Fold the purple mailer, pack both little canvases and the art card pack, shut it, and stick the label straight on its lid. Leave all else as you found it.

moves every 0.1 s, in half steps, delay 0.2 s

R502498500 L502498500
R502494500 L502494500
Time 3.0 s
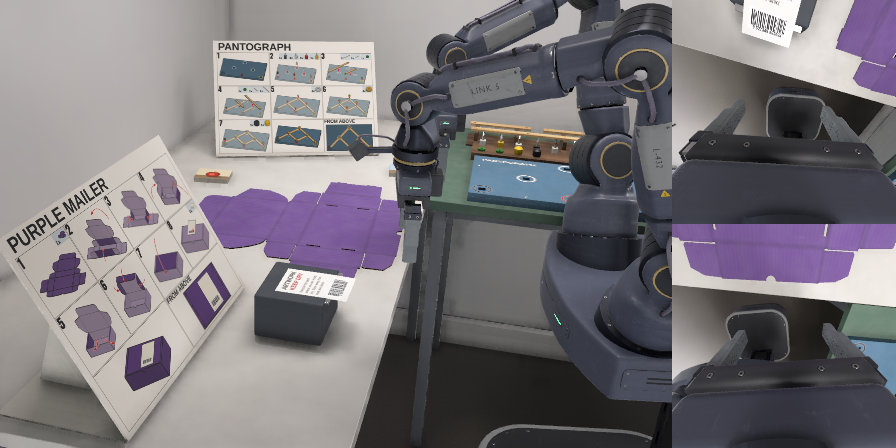C525 R556633613500600500503500600110e625540631 L534630524500600500503500600110e599544488

R502482500e498482500 L502480500e500482500
R502464498e498464500 L502464498e498464500
R502450498e500454500 L502450498e500454500
R502444498e502456500 L502446498e502456500
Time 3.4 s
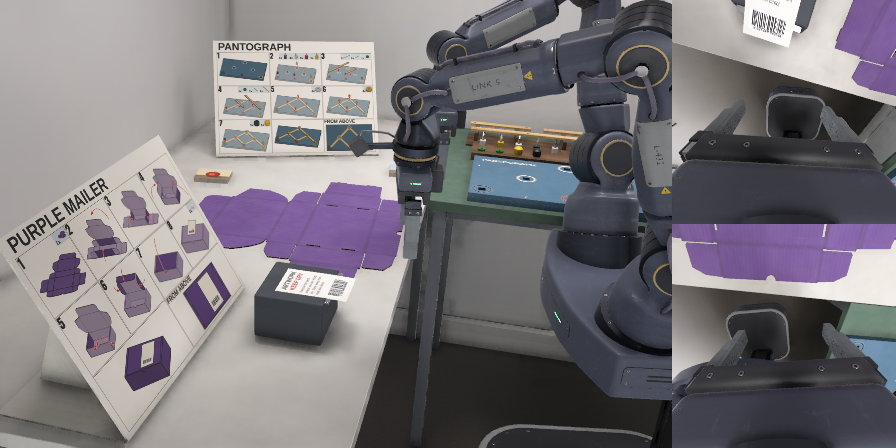C525 R556629613500600500503500600110e625537631 L534626524500600500503500600110e599540488

R500448500e502458500 L500448500e500458500
R500458500e498458500 L502456500e498460500
R502462500e498460500 L502460500e498460502
R502462498e498460500 L502464498e498460502
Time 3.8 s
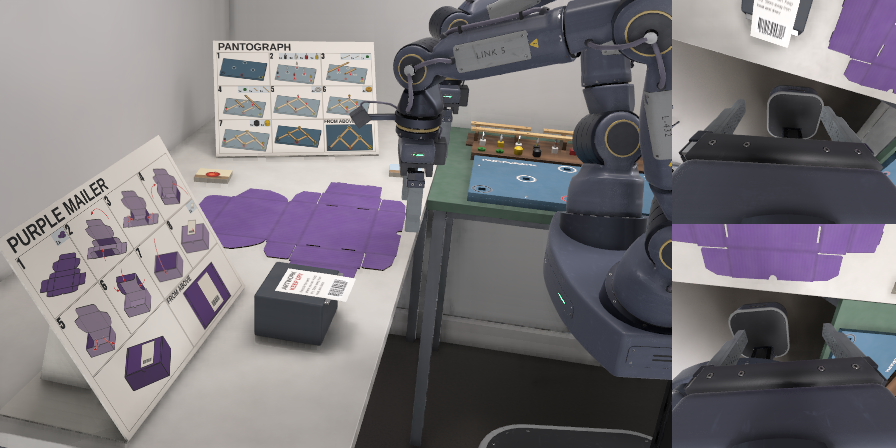C525 R556618613500600500503500600110e626527631 L534615524500600500503500600110e599530488

R502470498e494460499 L502472498e494462501
Re494476499 Le494478501
R502498500
hold
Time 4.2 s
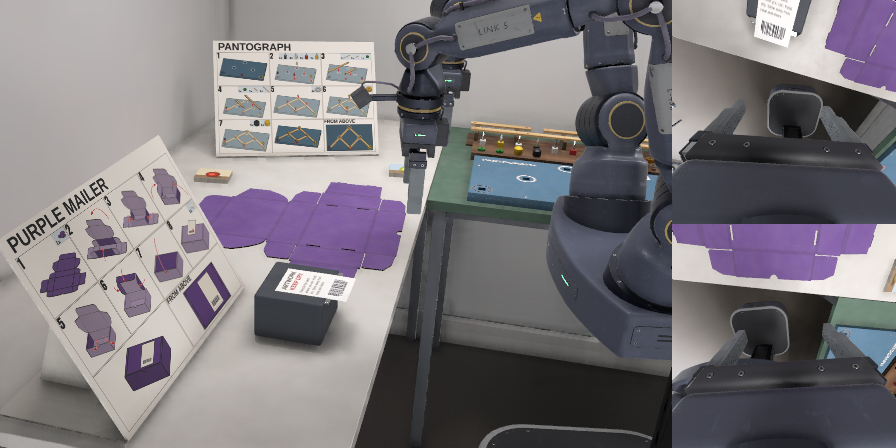C525 R556613613501600500503500600110e625520630 L534610523500600500503500600110e598523488

hold
L502496500
B501500500
B510498497
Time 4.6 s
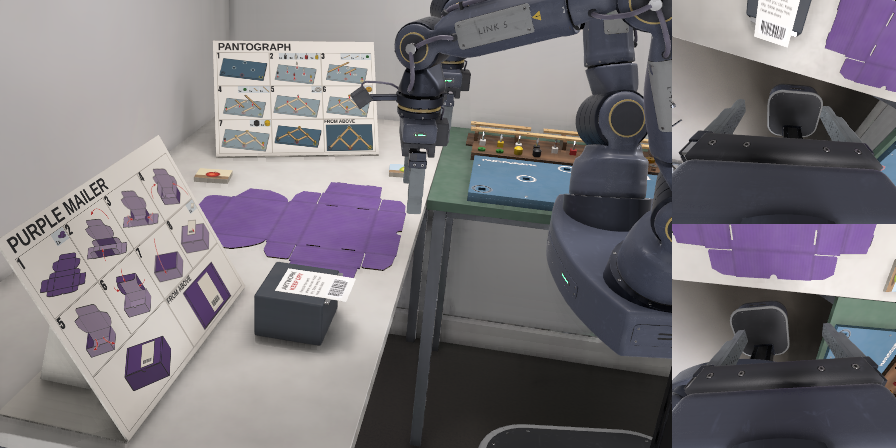C525 R556612613500600500503500600110e625520631 L534610524500600500503500600110e599523488

B525495492
B540492487
B550490484
B552489483
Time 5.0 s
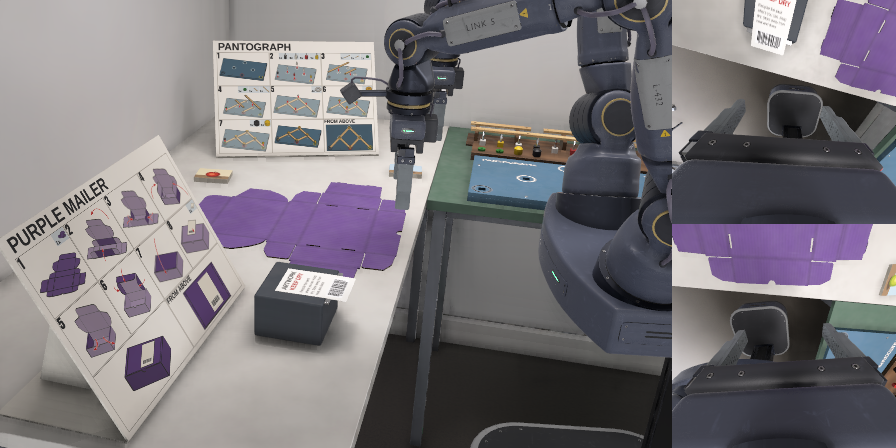C525 R549612617500600500506500600110e617520633 L525609528500600500505500600110e588523491

B548490484
B537492487
B524495492
hold
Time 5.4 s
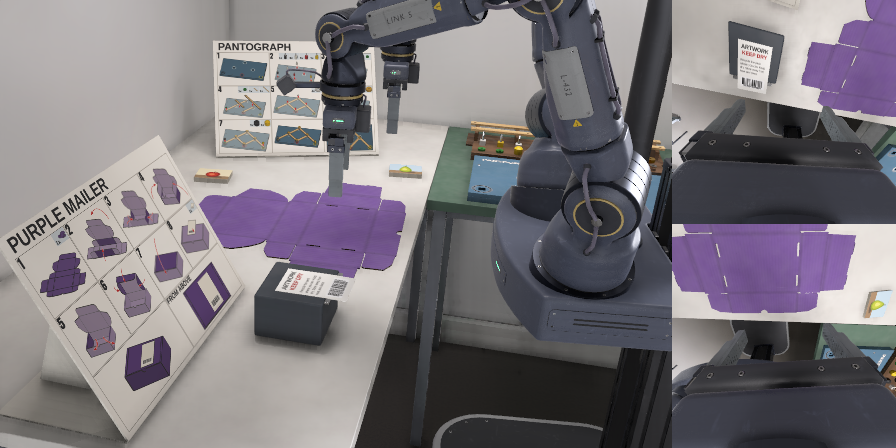C525 R531613627501600500510500599110e601520640 L503610539501600500510500600110e565523499

hold
hold
hold
hold
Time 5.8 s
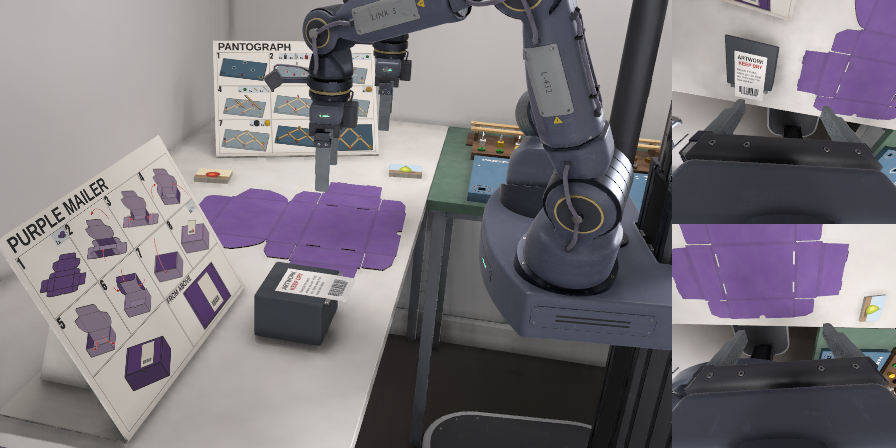C525 R530612628500600500511500599110e600520640 L502609540500600500510500599110e563523500

hold
hold
hold
R500500500
